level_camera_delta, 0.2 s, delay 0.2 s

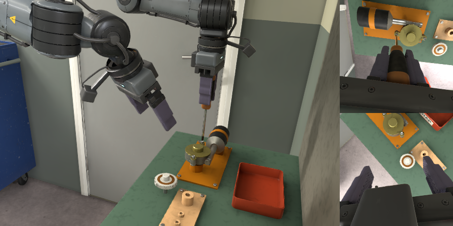R -22 258 590, 41 85 31, 61 0 -79, 94. L 108 260 716, 0 100 1, -40 1 -92, 28. Base. Camera 461, 2 40 92, 100 -5 0

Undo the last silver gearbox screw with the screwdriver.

R500500500500500500501 L500506499500496500472 B500500500
